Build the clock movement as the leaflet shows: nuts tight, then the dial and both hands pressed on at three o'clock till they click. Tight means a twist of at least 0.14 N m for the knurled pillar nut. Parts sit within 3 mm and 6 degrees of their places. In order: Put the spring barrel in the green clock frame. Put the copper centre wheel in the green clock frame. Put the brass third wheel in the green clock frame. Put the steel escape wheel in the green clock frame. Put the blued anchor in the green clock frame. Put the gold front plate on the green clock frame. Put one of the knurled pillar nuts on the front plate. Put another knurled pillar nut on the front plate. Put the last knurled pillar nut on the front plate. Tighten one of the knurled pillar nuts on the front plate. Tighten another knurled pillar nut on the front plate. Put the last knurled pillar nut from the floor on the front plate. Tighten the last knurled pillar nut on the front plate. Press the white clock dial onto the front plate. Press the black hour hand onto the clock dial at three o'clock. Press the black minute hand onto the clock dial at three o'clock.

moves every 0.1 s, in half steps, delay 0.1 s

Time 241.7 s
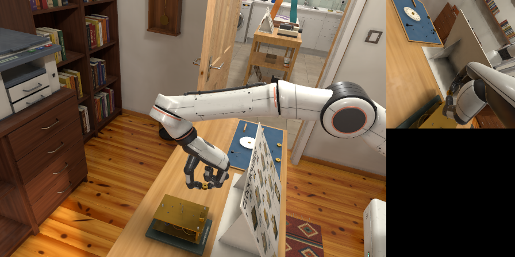C532 R527647396502597476599501515006t525546654i526583657m509564589r485560580l469559573e587558377

R502530470
R499528493
R498518504
R497508505t500503499i500497499
R495502504500500500500t500502499i500498499m500499502r500500501l501500501
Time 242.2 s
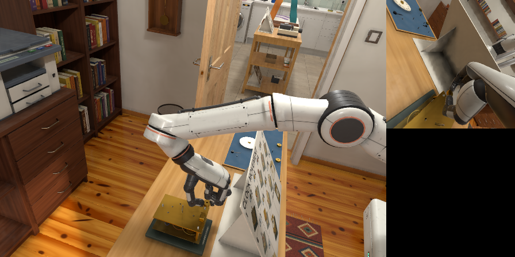C532 R529653388507596475599496512006t525546654i526583657m509564589r485560580l469559573e585561374

Rm500499504r500499503l501499503
Rm500499505r500499504l501499504
Rm500499504l501499503
hold
Rm500500502r500500501l501499501
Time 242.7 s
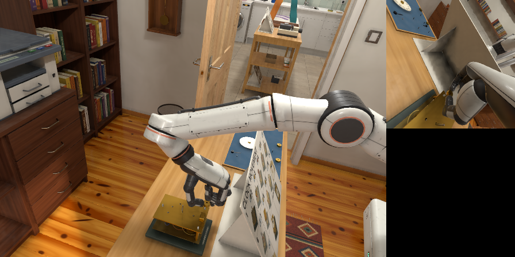C532 R529653388507597475599496512006t525545654i525583657m509563594r485559584l469558576e585561374

hold
hold
R497502505
R495502507
hold
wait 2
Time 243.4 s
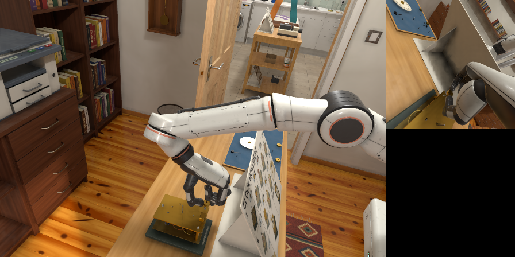C532 R529653388507597475599496512006t525545654i525583657m509563596r486559585l470557577e585561374

R494506505
R492508506
R494512505
R495512504
R495512504
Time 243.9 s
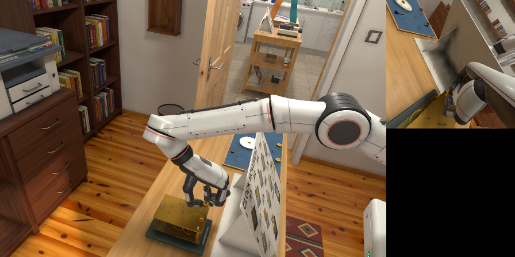C532 R529655388507597475599496512006t525545654i525583657m509563596r486559585l470557577e585563374

R495512504
R495514504
R495512504
R495508504
R495504504
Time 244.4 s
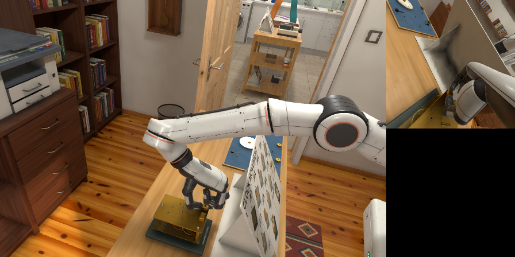C532 R528657388507597475599496512006t524545654i525583657m509563596r486559585l470557577e584564374

hold
Rt501503499i501496498m500500499r500500499l500501499
Rt500502500i500497499
hold
Rt500503499l501500500
Ri501496498m500500499
Rt501503499i501497499r500501499l501500499
Rt500501500i500499500r500500499l500500499
Rt500499500i500501500m500500501r500499500l499500500
Rt500498500i499501500r500500501l500500501
Rt500497500i500502500
Rt500497500i499503500
Rt500495500i499507499m500500502r500499501l500500501
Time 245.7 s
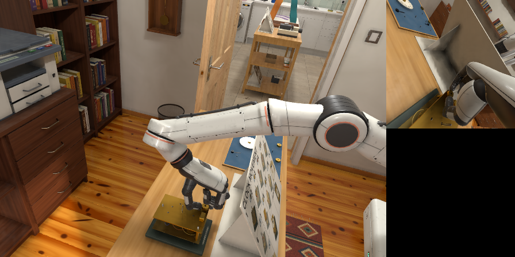C532 R528658388507597475599496512009t524543655i525585657m509563595r486559584l469558576e584564374

Rt500495500i499509499m500499505r500498504l500500502
Rt500497500m500499507r500498507
Rm500500507l500500502
Rr500500503l500500502
Rm500500503r500500503l500500502
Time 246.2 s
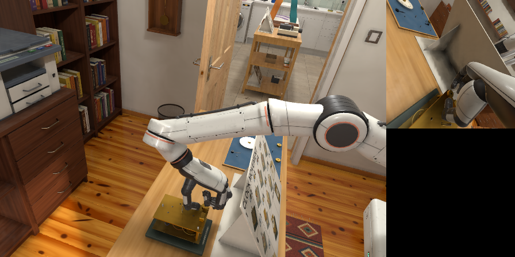C532 R528658388507597475599496512019t524538655i524595656m509562603r486557591l469558579e584564374

R495498504l501500502
R495484504l501500502
R495466504
R496440508500500500500l500499502
R495420519500498503500
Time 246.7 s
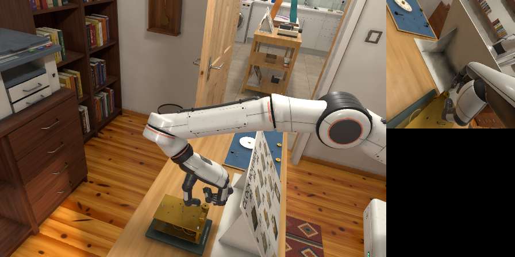C532 R528652389507597475599496512018t524538655i524595656m509561605r486557594l469558582e585562374

R495408535499498506500
R494408551498496507500l501499501
R494418563497496510500
R495424573497496512500l501499501
R498430584497494512500
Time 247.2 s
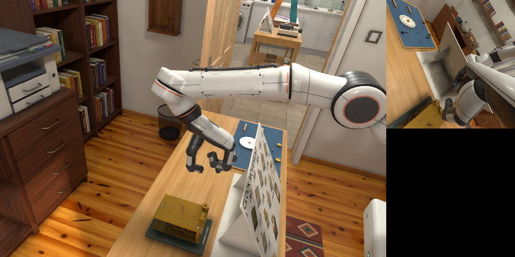C532 R528627400499597474599505515018t524538655i524595656m509561605r486557594l470556584e591551377

R500436590497494515500
R506444595495492517500
R515448596497492518500
R523450597495492519500
R533456596493490521500
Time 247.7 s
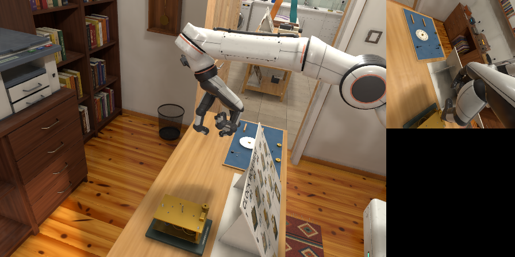C532 R530610424485594469595522521018t524538655i524595656m509561605r486557594l470556584e598544387

R548462595495488519500
R560468588494488518500
R571474579494488515500
R577480574496486514500
R581486566497486510500
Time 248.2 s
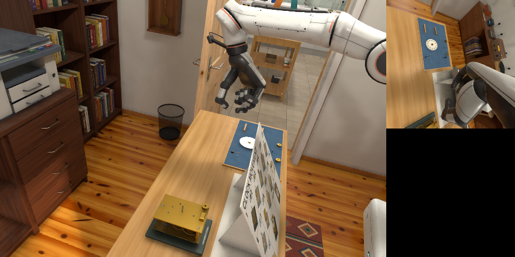C532 R547600447474588460587540530018t524538655i524595656m509561605r486557594l470556584e614532395

R586494562498486507500
R587500558498484501500
R589504557502482499500
R586510557502482496500
R586514557505480493500
